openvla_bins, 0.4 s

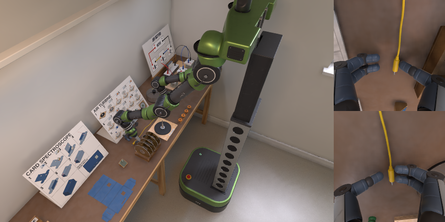R -17 -38 1825, -1 67 75, -86 -39 33, 22, tips 0 -20 129, 12 19 130, -12 19 130. L -241 216 1595, 0 67 75, 86 38 -33, 37, tips 0 27 130, 12 -27 131, -12 -26 131. Base. Camera 2138, -2 -68 -73

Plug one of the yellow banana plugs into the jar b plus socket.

129 130 130 128 128 128 48 128 128 128 128 128 128 128 128 128 129 131 131 128 128 128 74 128 128 128 128 128 128 128 128 128 128 128 128
